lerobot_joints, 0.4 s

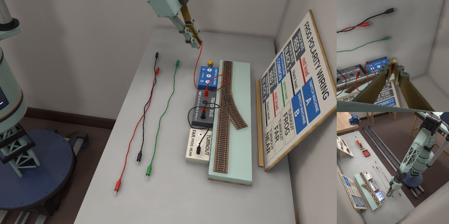R joints -53 37 115 42 -1 -3, 551 676 991, 31 38 -87, -28 91 30, 10. Torso joints 157. Base. Camera 1155 -53 1595, -49 48 -73, 70 72 0
{"j1.pos": -52.7, "j2.pos": 36.9, "j3.pos": 114.8, "j4.pos": 41.7, "j5.pos": -1.1, "j6.pos": -2.8, "grip.pos": 6, "t1.pos": 157.5, "forward.pos": 0.0, "left.pos": 0.0, "turn_left.pos": 0.0}

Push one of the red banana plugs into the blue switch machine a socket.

{"j1.pos": -54.8, "j2.pos": 39.4, "j3.pos": 118.7, "j4.pos": 36.2, "j5.pos": -17.9, "j6.pos": -9.1, "grip.pos": 3, "t1.pos": 157.4, "forward.pos": 0.0, "left.pos": -0.1, "turn_left.pos": 0.0}
